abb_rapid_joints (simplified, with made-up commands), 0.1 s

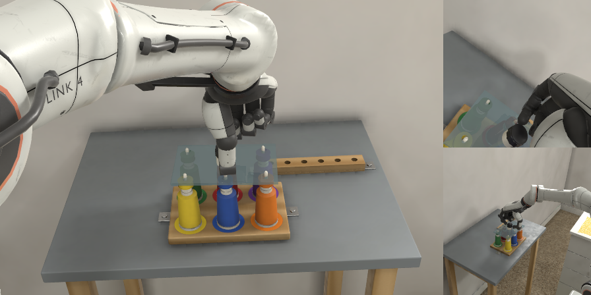R joints 23 7 104 13 41 -49, 639 -168 125, 1 -1 -100, 100 1 1, 23, tips 23 35 155, 24 98 156, 9 62 105, -14 57 94, -30 56 85. Torso joints 342. Camera -87 -207 627, 83 6 -55, 4 -100 -5
MoveAbsJ [22.9,7.3,104.0,12.9,41.2,-49.5], v10, fine, tool0;
g_MoveTo 23.1;
Set_thumb [23.4,35.4,154.8];
Set_index [24.0,97.8,156.3];
Set_middle [9.2,61.8,104.9];
Set_ring [-13.8,57.0,93.8];
Set_little [-30.0,55.8,84.9];
Set_torso [342.0];

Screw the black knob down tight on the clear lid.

MoveAbsJ [25.1,9.6,101.3,18.9,47.8,-65.9], v300, fine, tool0;
Set_thumb [23.4,35.5,154.8];
Set_index [23.8,97.7,156.5];
Set_middle [9.2,61.7,104.7];
Set_ring [-13.9,56.6,93.8];
Set_little [-29.7,55.8,84.9];
